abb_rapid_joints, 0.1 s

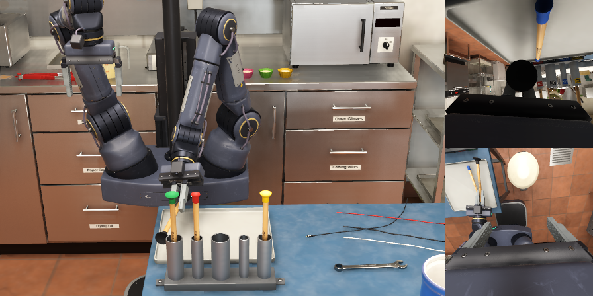R joints -28 18 0 59 -19 112 23, 418 -155 376, 0 0 -100, 0 -100 0, 110. L joints -56 36 -23 134 45 -41 147, 457 38 74, 85 -7 -52, 18 97 17, 11. Torso joints 472. Base. Camera 1844 174 847, -92 -1 -40, -1 100 -1
T_ROB_R: MoveAbsJ [-28.4,17.7,0.2,58.9,-19.0,112.2,22.8], vmax, fine, tool0;
T_ROB_R: g_MoveTo 110.0;
T_ROB_L: MoveAbsJ [-56.1,36.1,-23.3,134.2,45.0,-41.1,146.7], vmax, fine, tool0;
T_ROB_L: g_MoveTo 10.7;
Set_torso [472.1];
Set_base [0.0,0.0,0.0];

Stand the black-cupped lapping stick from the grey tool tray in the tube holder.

T_ROB_L: MoveAbsJ [-56.4,28.5,-31.0,131.6,36.7,-28.4,125.2], vmax, fine, tool0;
T_ROB_L: g_MoveTo 0.5;
Set_base [0.2,0.2,0.0];
